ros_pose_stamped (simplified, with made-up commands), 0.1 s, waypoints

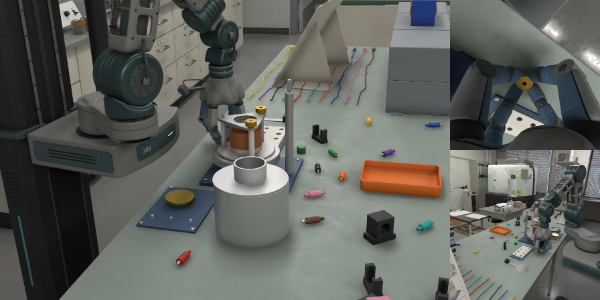R 298 152 23, 0 -1 -100, 6 100 -1, 19, tips 0 -20 156, 19 0 155, 0 18 156, -19 0 156. Base. Camera 904 -1099 567, -40 83 -39, 91 42 -4
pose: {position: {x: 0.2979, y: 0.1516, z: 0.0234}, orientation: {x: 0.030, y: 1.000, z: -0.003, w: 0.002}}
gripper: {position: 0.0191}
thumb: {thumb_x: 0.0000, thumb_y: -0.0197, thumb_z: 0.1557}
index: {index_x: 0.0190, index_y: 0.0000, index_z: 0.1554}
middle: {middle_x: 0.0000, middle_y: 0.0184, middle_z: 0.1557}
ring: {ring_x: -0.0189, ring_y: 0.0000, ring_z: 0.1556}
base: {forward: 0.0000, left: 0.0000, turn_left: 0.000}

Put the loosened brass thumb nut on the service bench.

pose: {position: {x: 0.2984, y: 0.1501, z: 0.0188}, orientation: {x: 0.030, y: 1.000, z: -0.001, w: 0.002}}
gripper: {position: 0.0243}
thumb: {thumb_x: 0.0000, thumb_y: -0.0232, thumb_z: 0.1559}
index: {index_x: 0.0225, index_y: 0.0000, index_z: 0.1555}
middle: {middle_x: 0.0000, middle_y: 0.0218, middle_z: 0.1558}
ring: {ring_x: -0.0223, ring_y: 0.0000, ring_z: 0.1556}
base: {forward: 0.0002, left: 0.0000, turn_left: 0.000}
